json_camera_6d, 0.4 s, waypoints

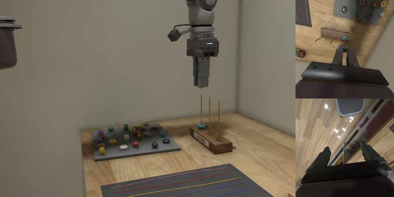R -228 50 141, 4 98 21, 49 -20 85, 94. L 151 -46 771, 3 98 21, -26 -19 95, 17. Base. Camera 291, -4 -98 -21
{"right": {"position": [-0.228, 0.050, 0.141], "rotation": [-0.871, -0.072, 0.485, 0.489, -0.205, 0.848], "gripper": 0.094}, "left": {"position": [0.151, -0.046, 0.771], "rotation": [-0.965, 0.085, -0.248, -0.260, -0.195, 0.946], "gripper": 0.017}, "base": [0.000, 0.000, 0.000]}

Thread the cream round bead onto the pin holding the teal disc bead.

{"right": {"position": [-0.228, 0.050, 0.141], "rotation": [-0.871, -0.071, 0.486, 0.489, -0.206, 0.848], "gripper": 0.094}, "left": {"position": [0.152, -0.031, 0.774], "rotation": [-0.963, 0.085, -0.254, -0.267, -0.196, 0.944], "gripper": 0.015}, "base": [0.000, 0.000, -0.001]}
